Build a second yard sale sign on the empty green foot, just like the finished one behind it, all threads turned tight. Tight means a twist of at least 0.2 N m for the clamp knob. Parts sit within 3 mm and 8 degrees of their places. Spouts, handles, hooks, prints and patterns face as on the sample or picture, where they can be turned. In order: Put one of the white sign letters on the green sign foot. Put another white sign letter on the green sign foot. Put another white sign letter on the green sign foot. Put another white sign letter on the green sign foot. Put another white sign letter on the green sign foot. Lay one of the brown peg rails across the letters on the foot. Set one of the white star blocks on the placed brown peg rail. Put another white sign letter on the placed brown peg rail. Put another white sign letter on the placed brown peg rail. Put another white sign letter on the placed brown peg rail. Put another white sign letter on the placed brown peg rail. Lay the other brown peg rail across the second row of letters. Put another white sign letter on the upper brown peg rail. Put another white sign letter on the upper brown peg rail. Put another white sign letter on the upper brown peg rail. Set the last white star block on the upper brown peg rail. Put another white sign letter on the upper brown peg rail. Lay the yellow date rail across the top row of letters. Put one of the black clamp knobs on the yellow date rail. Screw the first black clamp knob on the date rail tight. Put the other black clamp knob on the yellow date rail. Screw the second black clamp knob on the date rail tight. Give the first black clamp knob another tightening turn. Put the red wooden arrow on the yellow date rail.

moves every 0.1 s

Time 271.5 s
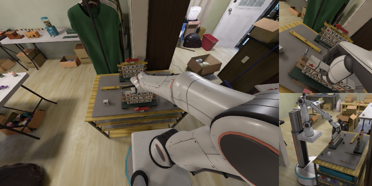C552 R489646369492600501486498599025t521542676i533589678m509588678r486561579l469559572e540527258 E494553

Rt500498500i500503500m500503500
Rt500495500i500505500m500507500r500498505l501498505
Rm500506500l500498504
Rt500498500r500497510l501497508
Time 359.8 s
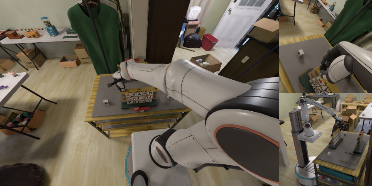C552 R466632365500600499447500585020t521545676i534587678m508586678r486559580l469559573e540527262 E494553

R501499498501517500500
R501499499500517500500r499502499
R500499499500516499500
R500499499500516499500
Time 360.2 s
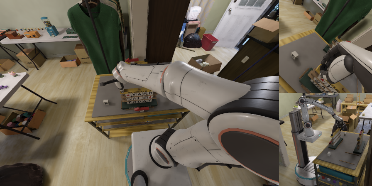C552 R466632366499600500470500595020t521545676i534587678m508586678r485561579l469560572e540527262 E494553

R501499498500520499500
R501500499500527499500
R501500499500531499500
R501500499500534499500
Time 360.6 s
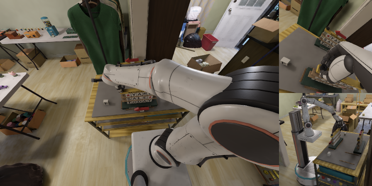C552 R466632366499600500510500599020t521545676i534588678m508586678r485561579l469560572e538526267 E494553

R501500499500540498500
R501500499499547498500
R501500499499550498500
R501500499499554498500
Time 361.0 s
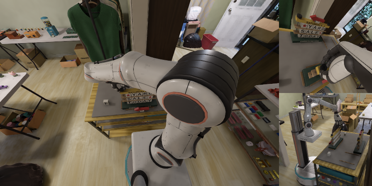C552 R466632366499600501565500576020t522545676i534587678m508586677r485561579l469560572e523528278 E494553

R501500499499555499500
R501500499499554499500
R502500499499553499500
R502500499499554499500
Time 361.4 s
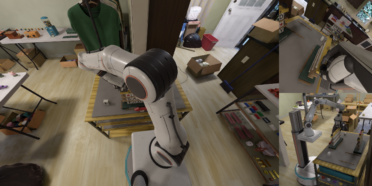C552 R466632366500600502600500493020t522544676i534587678m508585677r485561579l469560572e507535294 E494553

R502500499499553500500m500495498
R502500499499553500500
R502500499499553501500
R502500499499554501500
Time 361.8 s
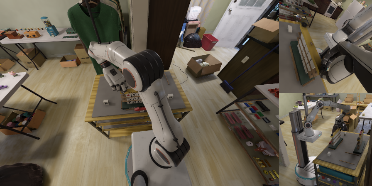C552 R466632366501600502571501430020t521544676i534587678m508585677r485561579l469560572e503543308 E494553

R502500499499552501500
R502500499499549501500
R502500499499533502500
R502500499499512502500
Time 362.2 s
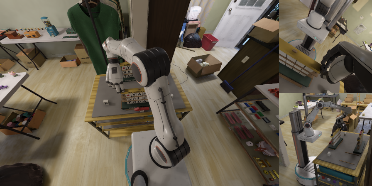C552 R466632366501600500512500401020t520544676i534587678m508585677r485561579l469560572e508543313 E494553

hold
R501500498
Rt501513497i499492498
R501500498500500500500t501506499i499497499m500498499
R501500498500502500500t500499500i500501500m500501500
